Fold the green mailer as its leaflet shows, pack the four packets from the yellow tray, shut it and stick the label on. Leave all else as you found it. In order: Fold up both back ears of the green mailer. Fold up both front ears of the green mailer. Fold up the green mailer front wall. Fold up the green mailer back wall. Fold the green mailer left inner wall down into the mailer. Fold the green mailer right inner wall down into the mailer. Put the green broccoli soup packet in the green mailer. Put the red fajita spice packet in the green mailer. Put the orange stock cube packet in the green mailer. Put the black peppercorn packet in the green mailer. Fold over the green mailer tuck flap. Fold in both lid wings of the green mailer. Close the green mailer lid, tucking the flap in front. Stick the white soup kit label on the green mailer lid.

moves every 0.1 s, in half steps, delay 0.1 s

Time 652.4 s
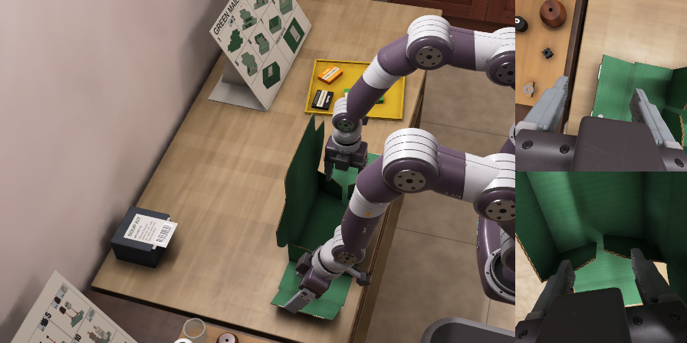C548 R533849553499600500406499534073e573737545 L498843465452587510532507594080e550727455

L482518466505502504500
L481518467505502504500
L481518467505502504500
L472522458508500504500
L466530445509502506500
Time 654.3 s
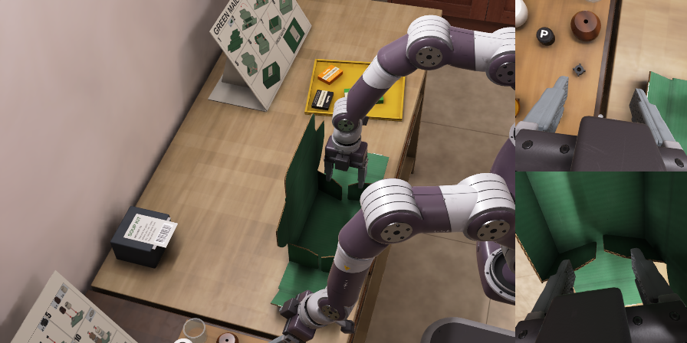C548 R533849553499600500406499534073e573737545 L488852448447582520534500594080e541738439

hold
L504532509
L508558519499500503500
L511546524
L511512524
L510488527500500500500
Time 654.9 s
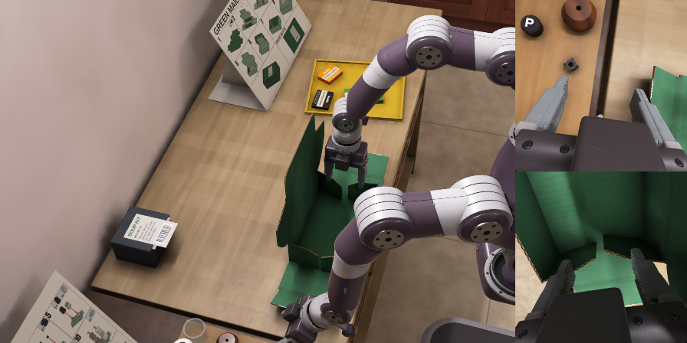C548 R533849553499600500406499534072e573737545 L489860451446582520534500594080e539745441

L512480528
L514482536
L518488546
L523496557
L522492559
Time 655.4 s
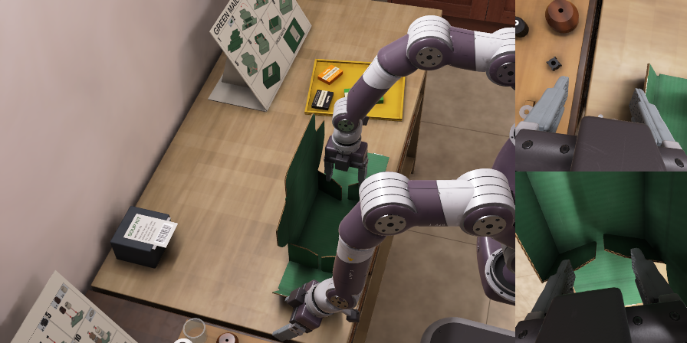C548 R533849553499600501406499534073e573737545 L492856458446582520534500594080e541741447

L524482558
L524472558
L521462558
L523458557
L521464558
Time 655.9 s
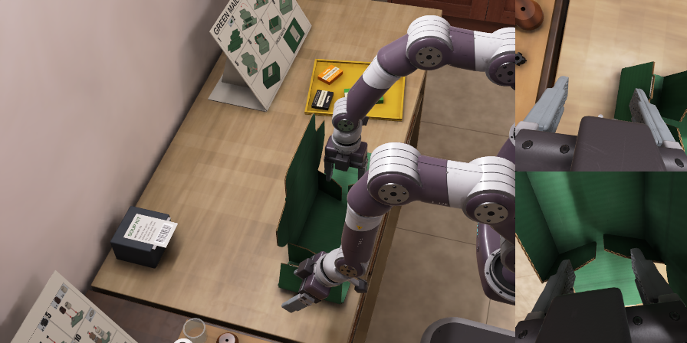C548 R533849553499600500406499534072e573737545 L497850473446582520534500594080e546735458

L522472559
L522484559
L524490561
L522496562
L522500562
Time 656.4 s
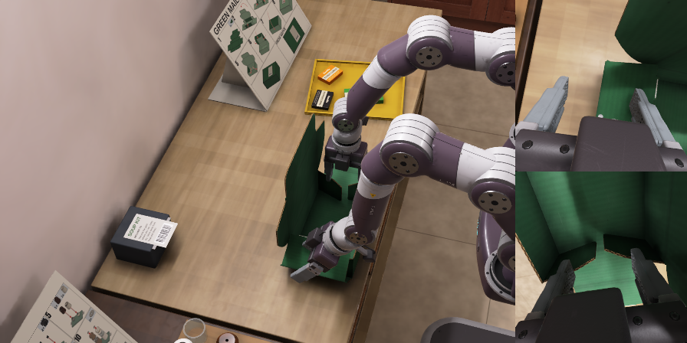C548 R533849553499600500406499534073e573737545 L503844488446582519534500594080e553730469

L522508559
L521518553
L514526539
L506530520
L501536504
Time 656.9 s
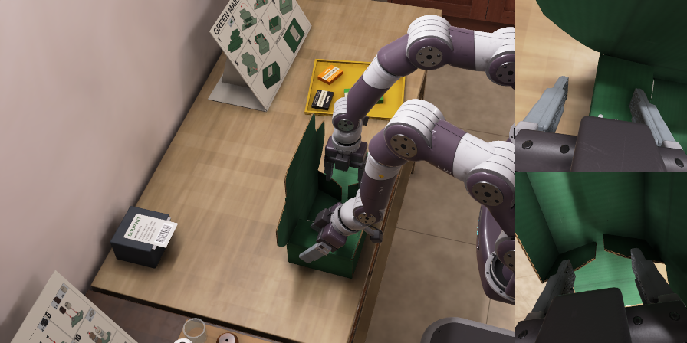C548 R533849553499600500406499534073e573737545 L508847502446582520534500594080e556733480

L499542496
L499544491
L498544489
L494540492
L492532496
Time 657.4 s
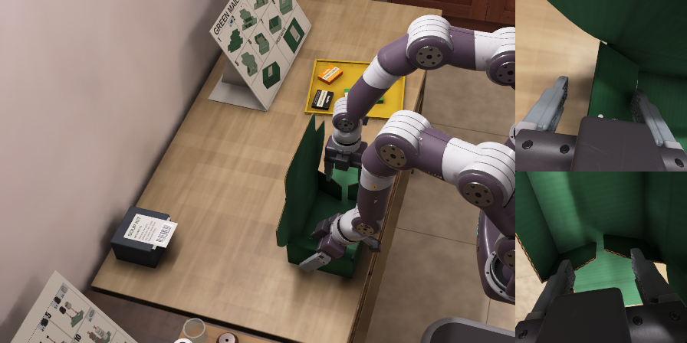C548 R533849553499600500406499534072e573737545 L507858502446582520534499594080e552742481

L494516499
hold
hold
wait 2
L500500500
L499502498
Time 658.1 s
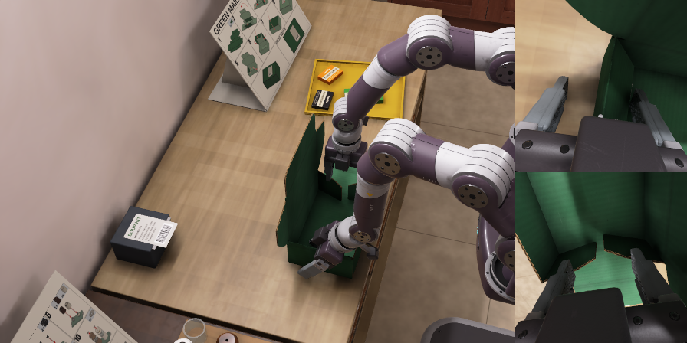C548 R533849553499600500406499534072e573737545 L506862501446582520534500594080e550746482

hold
L499502498
hold
hold
L499502498498500501468
hold
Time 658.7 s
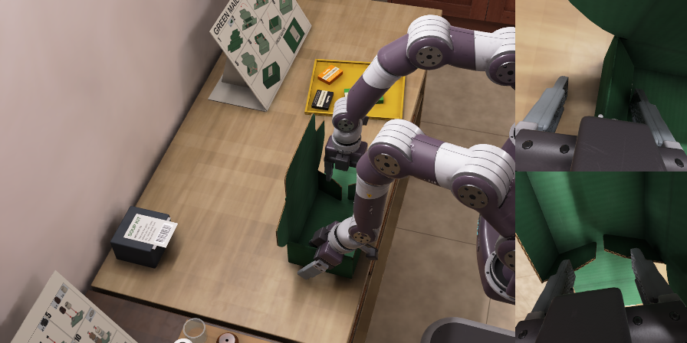C548 R533849553499600500406499534072e573737545 L506862500446582520534500594080e550746481

L499506498
L499508496
L499512496496500501500
L499516496492500503500
L498518494487500506500
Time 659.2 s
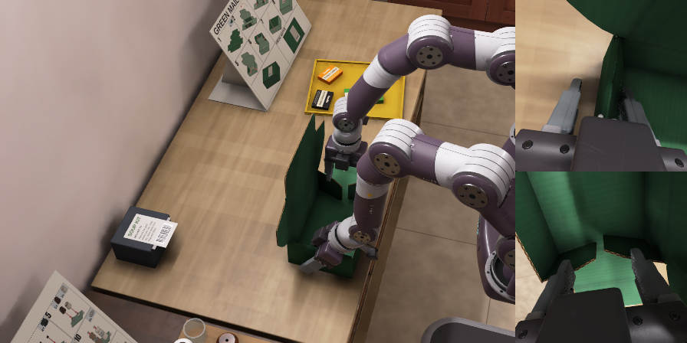C548 R533849553499600500406499534072e573737545 L506863501446582519535501594049e550747482

L497520492483500507500
L496520491481498508500
L494522492482498509500
L496522493487500509500
L497520495491500508500
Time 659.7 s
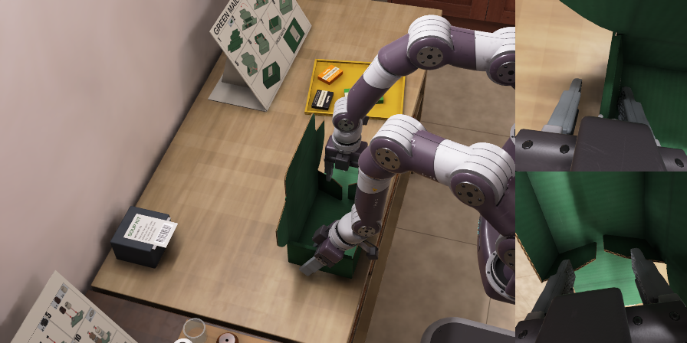C548 R533849553499600500406499534073e573737545 L506864499444582508534514593048e551748486

L497518495
hold
hold
L495510496499500506496
L497502495
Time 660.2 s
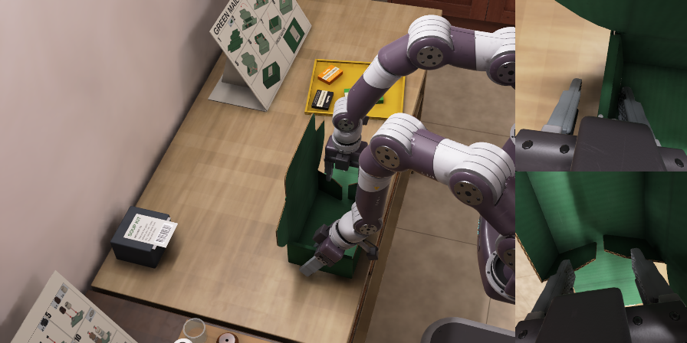C548 R533849553499600500406499534073e573737545 L506864499443582506535518592049e551748487

L495496496500498507496
L496494498500498507500
L496496498499500506496
hold
L499500498501500502496
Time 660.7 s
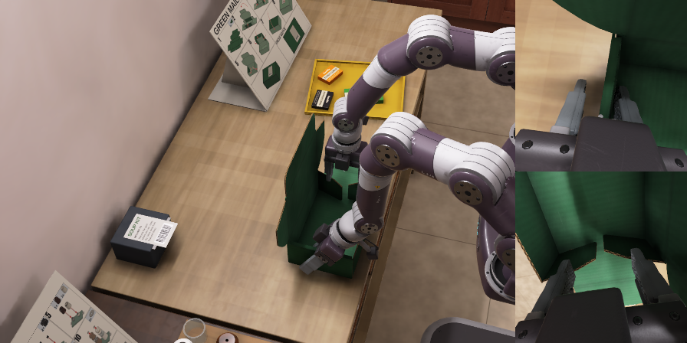C548 R533849553499600500406499534073e573737545 L505863499442581505534519592038e552748487

L500500500501500502500
L499500498499500503496
hold
L498500497499500503496
hold
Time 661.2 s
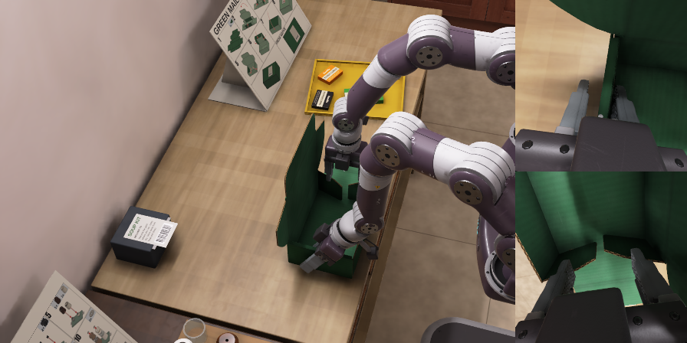C548 R533849553499600500406499534073e573737545 L505863499441581505534519592032e552748487

L498498494499498503496
hold
L497500492498498501496
hold
L496500493498498504496
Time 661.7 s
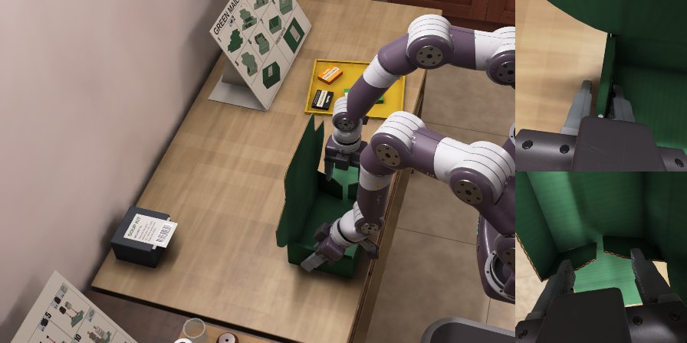C548 R533849553499600500406499534072e573737545 L506863499442581506534518592025e552747487

hold
L498500494498500501496
L498500494498500501500
L497500492497498502496
L497500492497498502500
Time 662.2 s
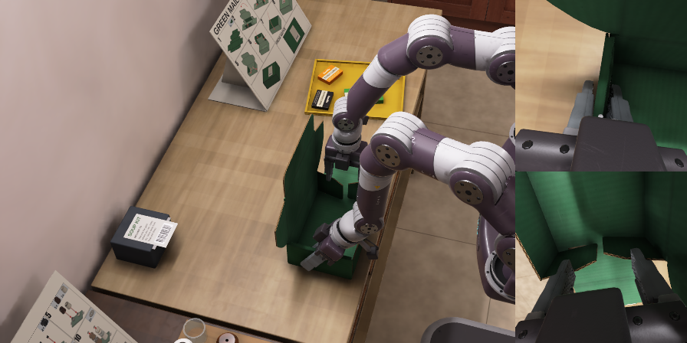C548 R533849553499600500406499534072e573737545 L506863499441581506535518592021e552748487

L497500492497498502496
L497502492497498502509
L499504496
L501508497
L500512500
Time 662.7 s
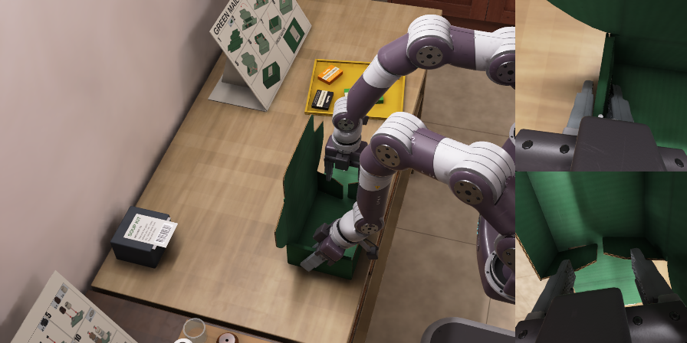C548 R533849553499600500406499534072e573737545 L505863499441581506534518592022e552748487

L502514499
L501516497498500501509
L501520497
L499520498
L499520498
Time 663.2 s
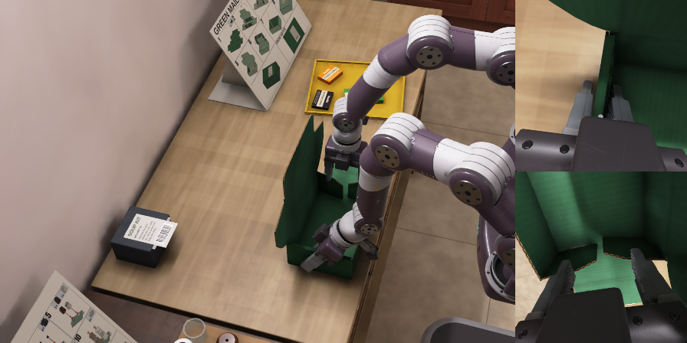C548 R533849553499600500406499534072e573737545 L506864499442581506534518592023e551748487

L499520498
L499520498
L498520501501500504509
L497522499
hold
